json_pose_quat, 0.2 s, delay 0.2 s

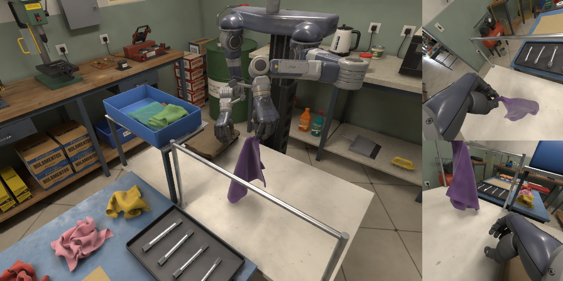R 393 62 137, 4 45 -89, 98 18 13, 29, tips 15 25 124, 21 69 125, 3 69 125, -12 69 121, -28 71 109. L 512 300 328, 6 -9 -99, -48 -87 5, 0, tips 13 -38 125, 23 -54 127, 1 -51 126, -12 -47 121, -27 -49 109. Base. Camera 1131 719 845, -55 -60 -58, -71 70 -5
{"right": {"position": [0.393, 0.062, 0.137], "rotation": [0.131, -0.612, -0.755, -0.193], "gripper": 0.029, "thumb": [0.015, 0.025, 0.124], "index": [0.021, 0.069, 0.125], "middle": [0.003, 0.069, 0.125], "ring": [-0.012, 0.069, 0.121], "little": [-0.028, 0.071, 0.109]}, "left": {"position": [0.512, 0.300, 0.328], "rotation": [0.037, 0.967, -0.248, 0.040], "gripper": 0.000, "thumb": [0.013, -0.038, 0.125], "index": [0.023, -0.054, 0.127], "middle": [0.001, -0.051, 0.126], "ring": [-0.012, -0.047, 0.121], "little": [-0.027, -0.049, 0.109]}, "base": [0.000, 0.000, 0.000]}

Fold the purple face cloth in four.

{"right": {"rotation": [0.131, -0.613, -0.755, -0.193], "middle": [0.004, 0.069, 0.125], "ring": [-0.012, 0.070, 0.121], "little": [-0.028, 0.072, 0.109]}, "left": {"position": [0.518, 0.301, 0.329], "rotation": [0.061, 0.990, -0.122, 0.025], "thumb": [0.021, -0.082, 0.101], "index": [0.018, -0.026, 0.113], "middle": [0.005, -0.039, 0.119], "ring": [-0.012, -0.047, 0.122]}}
